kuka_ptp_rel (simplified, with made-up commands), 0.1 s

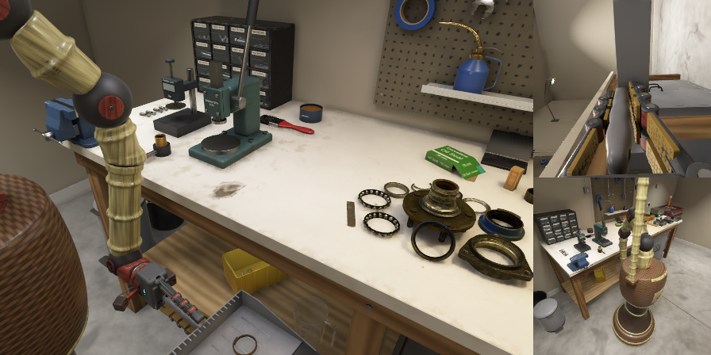R joints 17 49 84 57 77 -93 -79, 265 -354 737, -7 -100 0, -1 0 -100, 21. Torso joints 258. Camera -40 -754 1380, 70 50 -51, 59 -81 1

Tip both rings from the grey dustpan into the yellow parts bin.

PTP_REL {A1 -1.92, A2 1.95, A3 -0.43, A4 -1.19, A5 0.17, A6 0.07, A7 0.05}
GRIP(0.3)
